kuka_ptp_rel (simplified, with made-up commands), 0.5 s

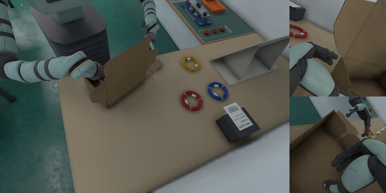R joints 54 31 -35 92 109 -99 -12, 481 -44 79, -1 0 -100, -9 100 0, 26, tips 12 20 104, 18 58 105, 4 59 105. L joints 8 51 -22 116 82 -18 52, 456 157 85, 12 -95 -27, -99 -13 0, 75, tips 10 0 104, 18 -89 104, 1 -87 104. Torso joints 227. Base. Camera 855 -199 628, -34 38 -86, 61 79 10

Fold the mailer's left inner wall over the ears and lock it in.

R: PTP_REL {A1 -3.39, A2 -4.43, A3 -0.43, A4 -4.22, A5 -5.90, A6 2.23, A7 -4.93}
L: PTP_REL {A1 0.10, A2 0.26, A3 -0.28, A4 -0.30, A5 0.95, A6 0.43, A7 -1.01}
L: GRIP(75.5)
